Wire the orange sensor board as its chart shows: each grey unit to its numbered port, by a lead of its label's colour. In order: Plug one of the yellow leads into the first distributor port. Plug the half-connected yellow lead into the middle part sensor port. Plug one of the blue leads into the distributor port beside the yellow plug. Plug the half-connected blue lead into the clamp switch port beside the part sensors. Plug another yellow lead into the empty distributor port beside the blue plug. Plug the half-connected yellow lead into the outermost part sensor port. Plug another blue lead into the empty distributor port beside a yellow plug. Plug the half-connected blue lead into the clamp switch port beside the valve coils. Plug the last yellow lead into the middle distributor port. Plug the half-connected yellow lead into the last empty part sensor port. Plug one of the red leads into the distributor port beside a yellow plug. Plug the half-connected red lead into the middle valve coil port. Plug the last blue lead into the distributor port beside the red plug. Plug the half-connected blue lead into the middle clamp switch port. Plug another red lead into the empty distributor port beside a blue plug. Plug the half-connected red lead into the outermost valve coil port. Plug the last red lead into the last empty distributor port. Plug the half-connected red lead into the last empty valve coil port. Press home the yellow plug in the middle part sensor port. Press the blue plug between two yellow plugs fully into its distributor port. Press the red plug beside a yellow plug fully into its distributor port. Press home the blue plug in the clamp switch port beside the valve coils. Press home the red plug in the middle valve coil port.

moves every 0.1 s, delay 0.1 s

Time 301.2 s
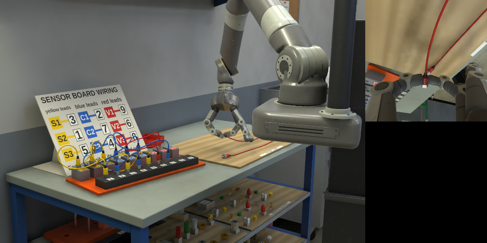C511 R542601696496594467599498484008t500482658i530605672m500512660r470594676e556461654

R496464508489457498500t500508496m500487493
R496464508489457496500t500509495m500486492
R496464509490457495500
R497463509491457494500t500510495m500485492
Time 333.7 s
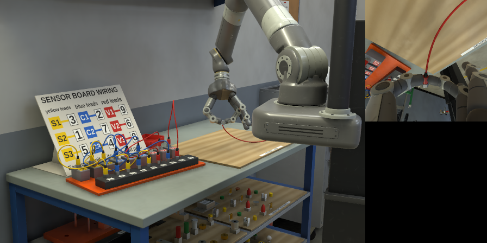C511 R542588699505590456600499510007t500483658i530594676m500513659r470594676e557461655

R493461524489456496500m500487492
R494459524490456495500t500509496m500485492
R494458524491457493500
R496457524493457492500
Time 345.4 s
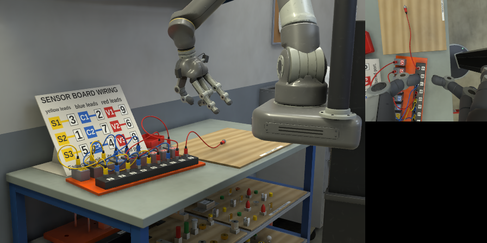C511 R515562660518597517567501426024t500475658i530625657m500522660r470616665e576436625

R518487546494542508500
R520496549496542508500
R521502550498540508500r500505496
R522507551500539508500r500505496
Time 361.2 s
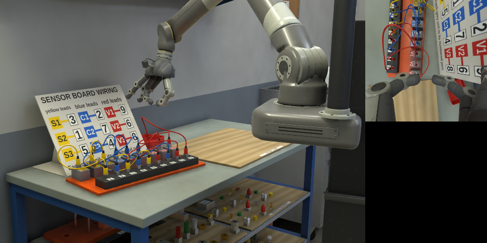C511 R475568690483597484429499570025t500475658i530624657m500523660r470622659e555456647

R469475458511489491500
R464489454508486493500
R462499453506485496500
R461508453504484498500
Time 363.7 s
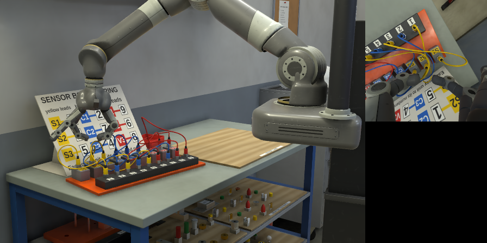C511 R428591629495600499402494479025t500475658i530624657m500523660r470622659e516470626

R498520500
R499519499
R498517499
R497516499
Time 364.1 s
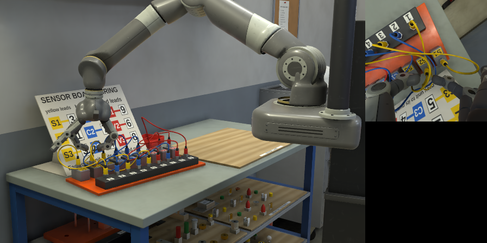C511 R427600629495600499402495479025t500475658i530624657m500523660r470622659e513475626

R498515500
R498511500
R499507500
R499504500
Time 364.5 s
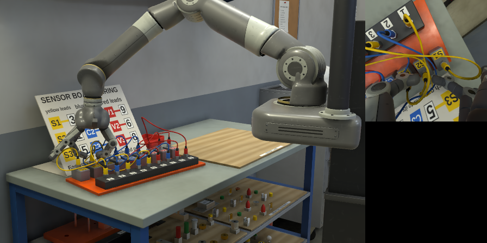C511 R426605629495600499402495479025t500475658i530624657m500523660r470622659e511479627

R500503500
R500502500
hold
hold
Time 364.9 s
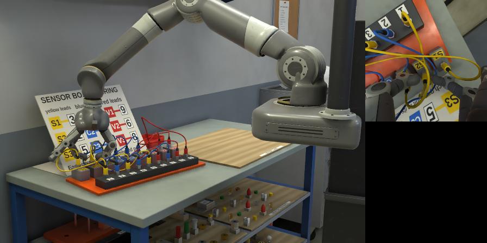C511 R426607629494600499402494479025t500475658i530624657m500523660r470622659e510480627

hold
Rt500505500m500495500r500503497
hold
Rt500505500m500495500
Rt500504500m500495500r500503497
Rt500498500m500495500
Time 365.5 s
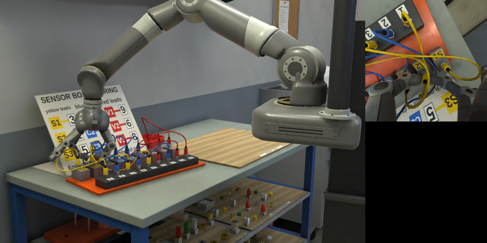C511 R426607629494600499402494479015t500479658i530624657m500517660r470622660e510480627

Rm500495500
Rt500500499m500499499
Rt500506498i500498503m500493496r500502498
Rt500511495i500495504m500486492r500498501
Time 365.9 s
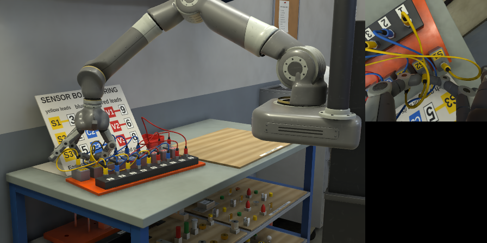C511 R426607629494600499402494479012t500478658i530624657m500514660r470621660e510480627

Rt500513493i500493506m500482489r500495504
Rt500512494i500492506r500494505
Ri500492506m500482490r500495503
Ri500492506r500496503
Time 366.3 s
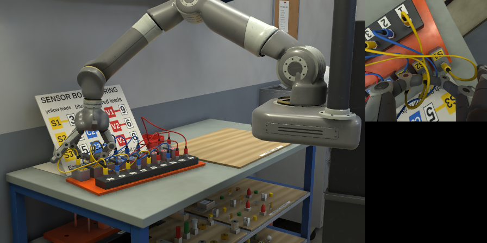C511 R426607629494600499402494479008t500482657i530617663m500513659r470613667e510480627

Ri500492505r500496502
Rt500512494i500492505r500494503
Ri500492505r500496502
Ri500492505r500494504
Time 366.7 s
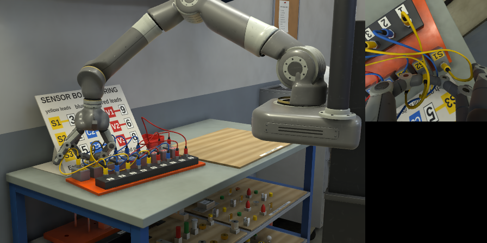C511 R426607629494600499402494480008t500482657i530608669m500513660r470606671e510480627

R500499500i500492505m500481489r500493504
R500498500i500491504r500495503
R500496500
R501494500i500495502r500499500
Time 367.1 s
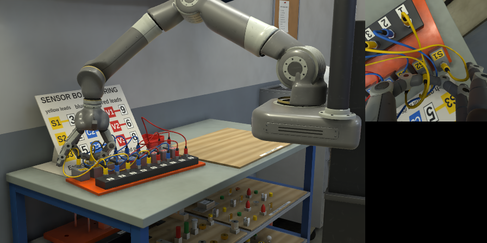C511 R426607629495600499402494480008t500482658i530598674m500513660r470600675e510480627

R501493500
R501493500
Rt500513493m500480488r500497501
R500500500
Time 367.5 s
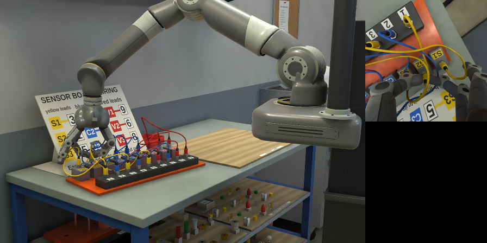C511 R426604628494600499402494479007t500482658i530596675m500513660r470598675e511479626

hold
hold
hold
R499499500
R497499499
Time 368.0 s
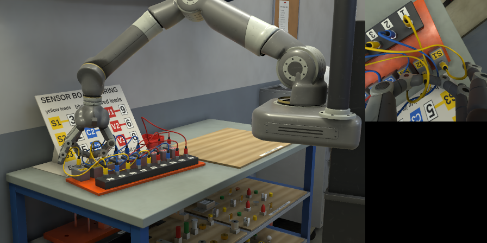C511 R426604628495600499402494480007t500482658i530596675m500513660r470596676e511479626

R496500497
R494500496
R493500496
R494500496
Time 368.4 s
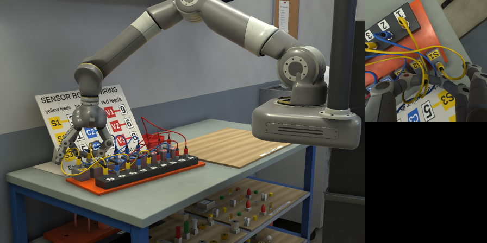C511 R424604627494600499402494479007t500482658i530595676m500513660r470596676e510480626

R497500498
R499499500
R504498503
R507498504
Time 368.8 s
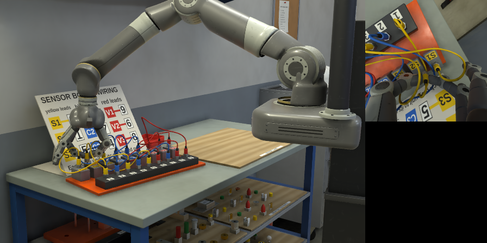C511 R423604627495600499402495479007t500482658i530595676m500513660r470596676e509481625

R508499504
R507500504
R504500503
hold
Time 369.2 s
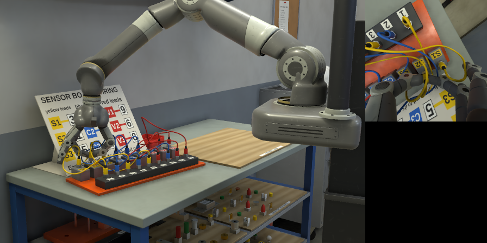C511 R426604628494600499402494480007t500482658i530595676m500513660r470596676e511479626

hold
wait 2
R501501500
R501502500
R501503500
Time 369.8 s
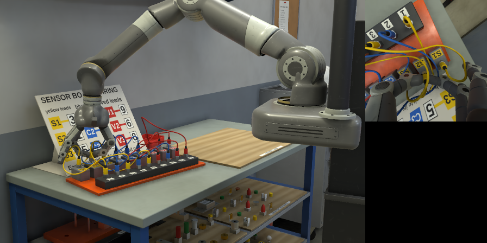C511 R426604628495600499402494479007t500482658i530595676m500513660r470596676e511478626

R500502500
R500502500
R500502500
hold
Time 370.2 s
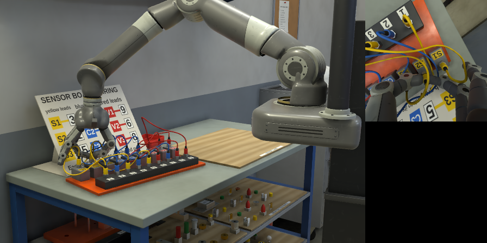C511 R426605628494600499402494479007t500483658i530595676m500513660r470596676e511479626

hold
R500503500
R500504500
R500506500
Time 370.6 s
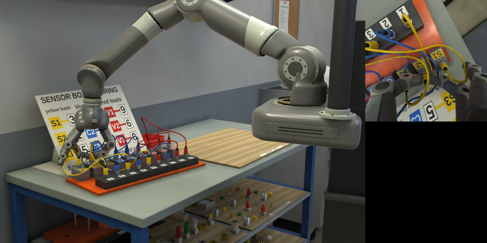C511 R426606629494600499402494480007t500483657i530595676m500513660r470596676e510479626

R500507500
R500509499
R500510499
R500511499
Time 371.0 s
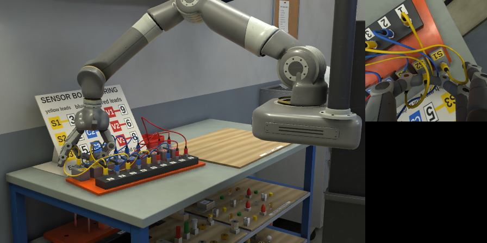C511 R426607629494600499402494480007t500483657i530595676m500513660r470596676e510480626

R500513499
hold
hold
R500506500
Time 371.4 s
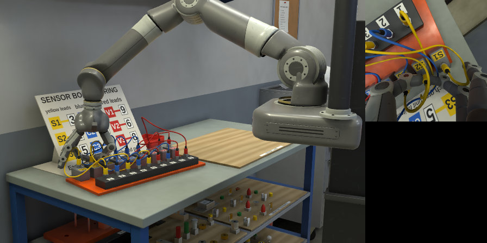C511 R426608628494600499402494480007t500483657i530595676m500513659r470596676e509481626

R500504500
R500501500
R500499500
hold
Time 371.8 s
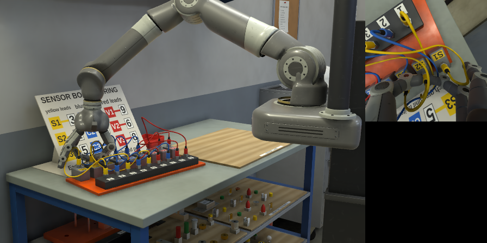C511 R426608628495600499402494480007t500482657i530595676m500513660r470596676e510481626

hold
Rt500512494m500480489r500499500
Rt500507496i500507497m500487492r500506497
Rt500499499i500520489m500499497r500517491
Rt500493501i500523486m500508500r500526484
Rt500493501i500519487m500510500r500522484
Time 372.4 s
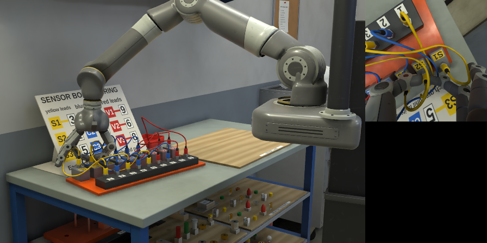C511 R426608628494600499402494480010t500481657i530609669m500514659r470607670e510481626

Rt500493501i500512490m500509501r500511491
Rt500497500m500504500r500505496
Rt500499500i500503497m500501500r500503497
R500498500r500504496
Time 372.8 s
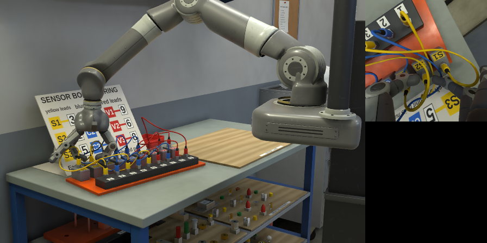C511 R426608628494600499402494479025t500475658i530624657m500523660r470622659e510481626

R501491500
R502483500
R505475501500499500500e510486503
R506467502499497499500
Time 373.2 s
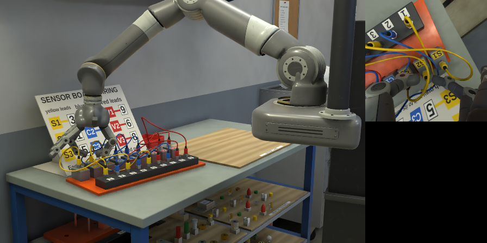C511 R427602628494600499402494479025t500475658i530624657m500523660r470625657e511478626

R505459502497494499500
R505456499496489498500
R509461496495479497500
R515469494493471496500
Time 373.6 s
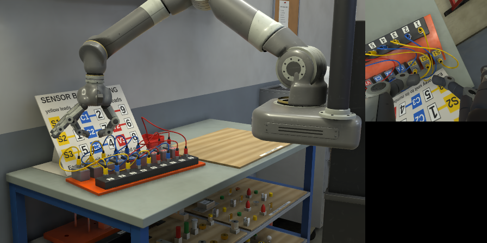C511 R429585628496600495406495466025t500475658i530624657m500523660r470625657e518470628

R521481493492464493500
R525490491493459492500
R526496489494458491500
R527497489496457489500
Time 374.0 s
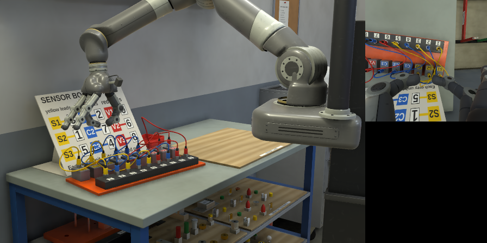C511 R439577625511599487439496421025t500475658i530624657m500523660r470625657e522468632

R527500490497457488500
R526504491499458488500
R525509493501458487500
R524513495503458486500e484508483
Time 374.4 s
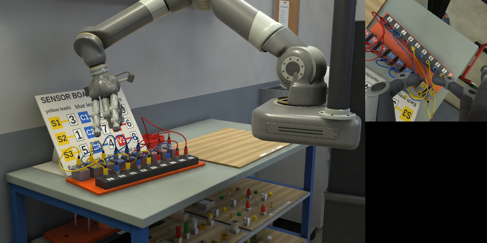C511 R451577621532595498498498400025t500475658i530624657m500523660r470625657e519470629

R522520498505459485500
R521525501507461486500
R517528502507469489500
R513529503507478492500
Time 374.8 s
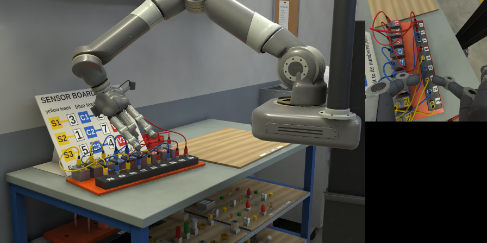C511 R461586621543586528555500416025t500475658i530625657m500523660r470625657e513472621

R510528505505487494500
R507526504504493496500
R504519503503497498500
R503513502501498499500
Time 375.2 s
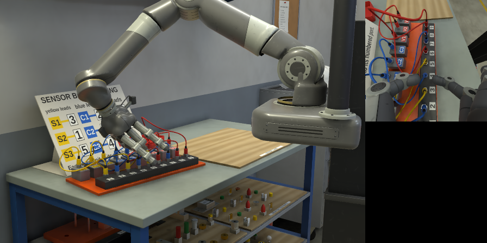C511 R465598623544580541569500427025t500475658i530624657m500523660r470625657e507478616

R502508502501499499500
R502506501
hold
hold
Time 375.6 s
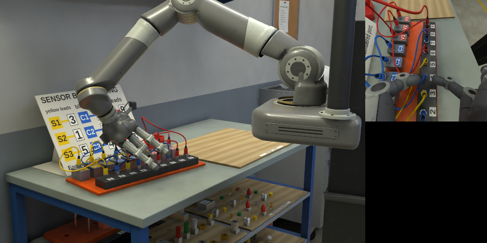C511 R465601624544579543569500428025t500475658i530625657m500523660r470625657e505481616

hold
R501506502
R502512503
R503515504
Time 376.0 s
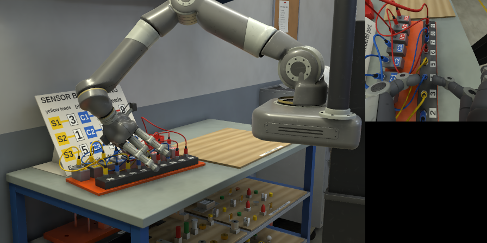C511 R466603624544579543569500428025t500475658i530625657m500523660r470625657e505481616

R503515504e497510507
R503514503
R502511503
hold
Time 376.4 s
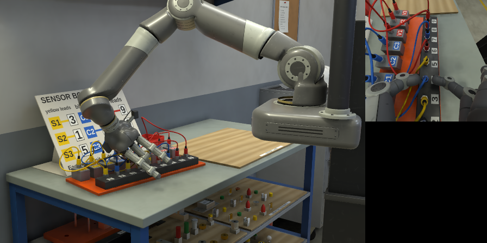C511 R467609626544579543569500428025t500475658i530625657m500523660r470625657e504485618

hold
R500500500
hold
Rt500504500m500496500
Rt500505500
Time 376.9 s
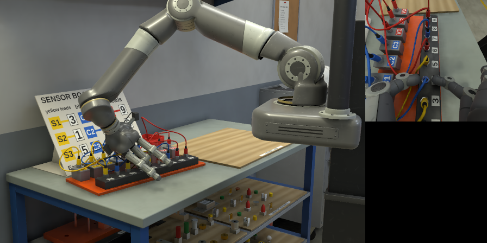C511 R467610626544579543569500428025t500475658i530625657m500523660r470625657e503486618

Rm500495500
Rt500504500m500495500
Rt500503500m500496500
Rt500503500m500495500
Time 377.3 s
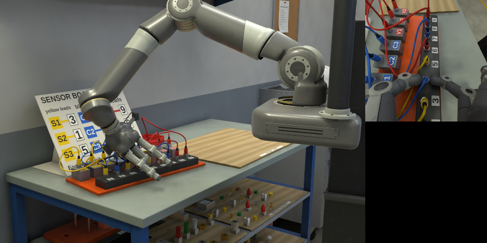C511 R467610626544579543569500428014t500480658i530625657m500517660r470625657e503486618

Rt500498500m500495501
Rt500501499i500500501m500497499r500499501
Rt500507496i500496504m500490494r500495505
Rt500512494i500493506m500484490r500493506
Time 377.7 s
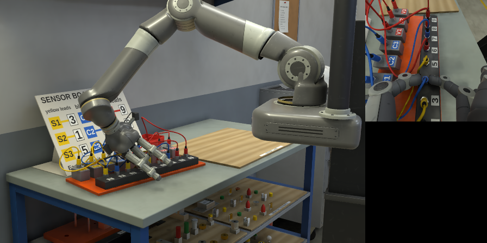C511 R467610626544579543569500428011t500480658i530625657m500514660r470624657e503486618

Ri500493506r500493506
Rt500510495i500492506m500485491r500492506
Rt500506497i500492506m500490495r500492506
Ri500492506m500491495r500492506
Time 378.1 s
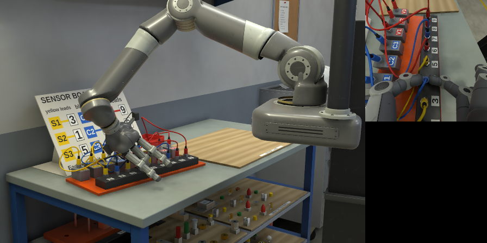C511 R467610626544579543569500428010t500482658i530615664m500514660r470615665e503486618

Ri500492505r500492505
Ri500492505r500492505
Ri500492505r500494504
R500501500i500492504r500494503
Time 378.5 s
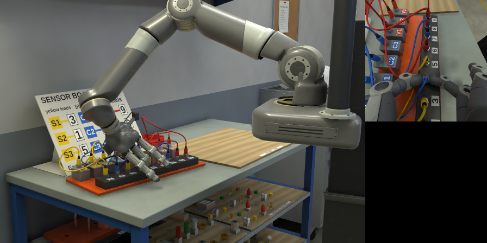C511 R467610626544579543569500428010t500482658i530606671m500514660r470605671e503486618

R500503501
R500505501i500496502m500490495r500498501
R500507501t500507497i500496502m500487494r500496501
R500508501t500508496m500486493r500496502
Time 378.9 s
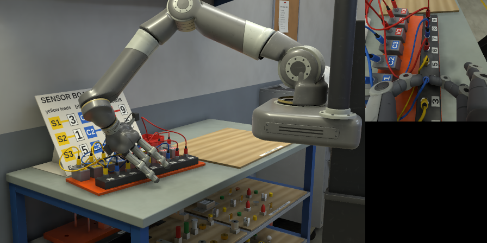C511 R467610626544579543569500428010t500482657i530598675m500515660r470601674e503486618

R501508501t500510496m500484492
R501510501t500511495i500498500m500482491r500497501
Rt500512494m500481490
hold
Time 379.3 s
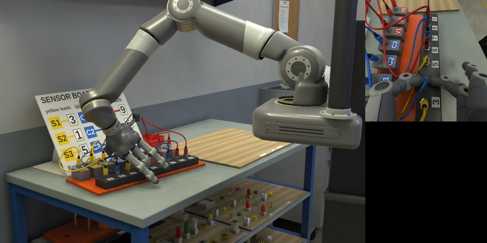C511 R467611626544579543569501428010t500482657i530594676m500515659r470595676e503487619

hold
R500507501
R500504500
R500502500
R500500500
R500499500
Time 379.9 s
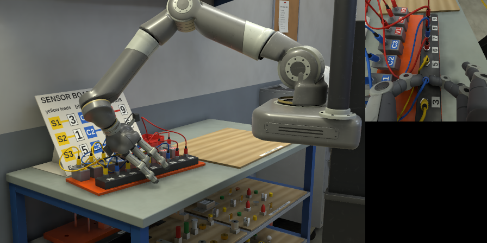C511 R467611626544579543569500428009t500482657i530594676m500515659r470594676e503486619

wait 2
Rt500510494i500503499m500483490r500503499
Rt500503497i500515493m500493495r500514493
Rt500496500i500519490m500504499r500519489
Rt500493501i500521487m500508500r500521487
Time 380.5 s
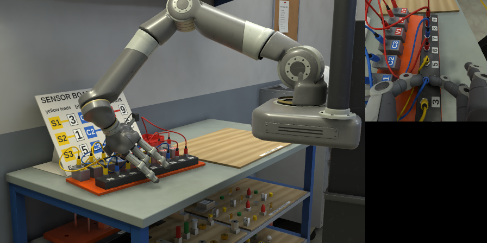C511 R467611626544579543569500428010t500482657i530604672m500515659r470603672e503486618

Rt500493501i500515489m500509501r500518487
Ri500511491m500506501
Rt500498500m500502500
Ri500505496r500503497
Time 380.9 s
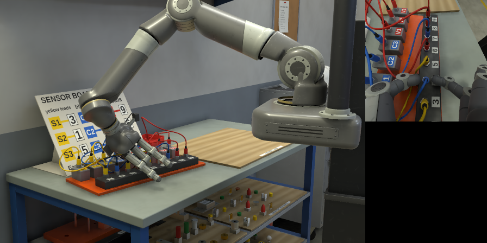C511 R467611626544579543569500428024t500475658i530621660m500523660r470622659e503486618

R500496500
R501489500r500503497
R501480500
R501474501
